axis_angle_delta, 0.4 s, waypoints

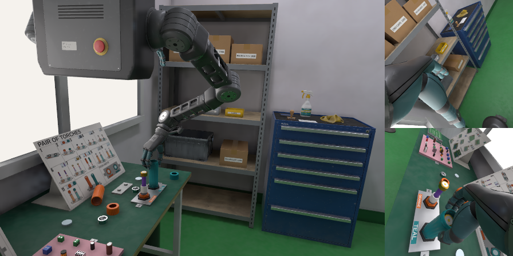R 288 -64 127, 1 1 -100, -90 43 -1, 53, tips 15 13 124, 24 81 125, 6 81 125, -10 41 66. L 681 99 589, 0 1 -100, -82 58 0, 96, tips 15 12 123, 21 -106 124, 4 -106 125, -13 -107 122. Base. Camera -742 -505 563, 94 24 -22, 26 -97 4

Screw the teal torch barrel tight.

right position: 0.0 -0.1 0.1; rotation: -0.01 0.00 1.00 48.8; gripper: 5.3; thumb: 0.0 0.0 0.0; index: 0.0 0.0 0.0; middle: 0.0 0.1 0.0; ring: 0.0 0.0 -0.1
left position: 0.0 0.0 -0.1
base: 0.0 0.0 0.0
